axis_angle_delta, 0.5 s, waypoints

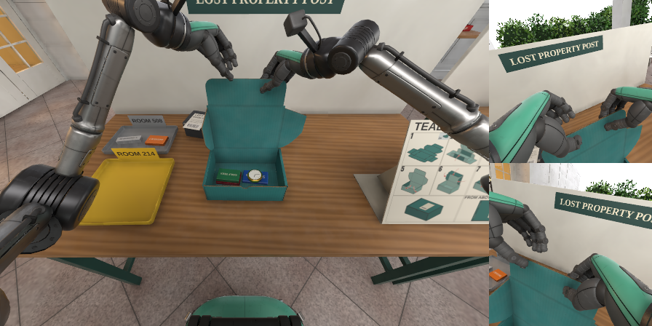R 606 -52 1078, 20 52 -83, 95 9 29, 0, tips 17 44 122, 21 56 126, 3 52 124, -13 49 121, -28 51 110. L 605 36 1128, 18 -53 -83, -95 11 -28, 32, tips 15 -23 125, 21 -70 125, 4 -70 126, -13 -71 122, -27 -73 109. Base. Head 0 39. Camera 145 0 1279, 68 0 -73, 0 -100 0

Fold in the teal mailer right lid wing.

right position: 0.2 -0.3 1.3; rotation: -0.47 0.87 -0.15 1.1; gripper: 0.0; thumb: 0.0 -0.2 0.0; index: 0.0 0.3 0.0; middle: -0.2 0.2 0.0; ring: 0.0 0.2 0.0; little: 0.0 0.3 0.0
left position: 0.6 -1.8 -3.9; rotation: 0.05 0.97 -0.22 1.1; gripper: 1.2; thumb: 0.0 -1.0 0.0; index: 0.0 0.9 0.0; middle: 0.0 1.1 0.0; ring: 0.0 0.9 0.0; little: 0.0 0.9 0.0
base: 0.0 0.0 0.0
